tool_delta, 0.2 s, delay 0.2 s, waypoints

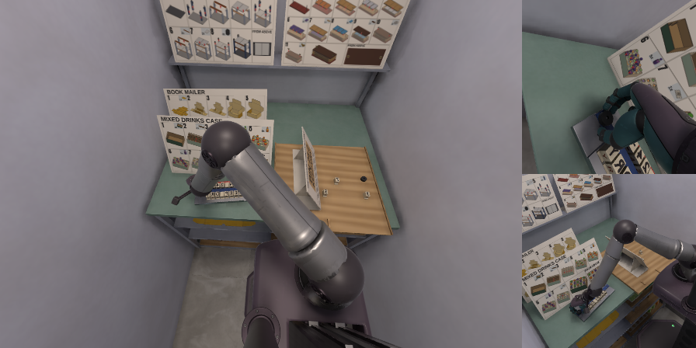R -297 800 413, -1 100 2, -62 -3 78, 32, tips 15 23 124, 24 70 125, 7 71 125, -9 40 66, -21 39 60. Base. Head 3 57. Camera 842, 0 84 54, 100 0 0

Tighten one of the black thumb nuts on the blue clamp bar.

R499502498499504407499t500500500i500500500m500500500r500500500l500500500 B500500500
